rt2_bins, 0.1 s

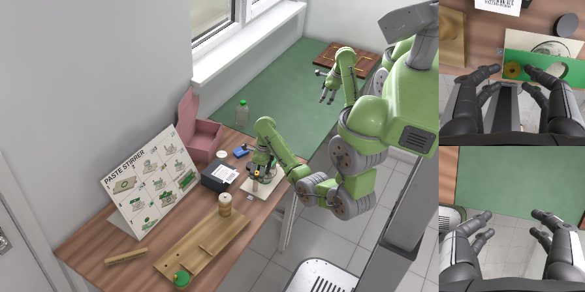R 386 -501 269, 24 -24 -94, 27 -91 30, 66, tips 19 -41 147, 18 41 147, -18 41 147, -18 -41 146. L 446 -2 126, 0 0 -100, 11 -99 0, 38, tips 19 27 147, 18 -27 146, -18 -27 146, -18 27 146. Base. Camera -28 1017 1275, 41 -62 -67, -83 -56 0

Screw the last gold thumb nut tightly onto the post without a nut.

0 128 128 128 128 128 128 121 128 128 128 128 128 128 128 128 128 128 128 128 130 125 128 128 128 173 178 128 128 128 128 128 128 128 128 128 128 128 128 128 128 128
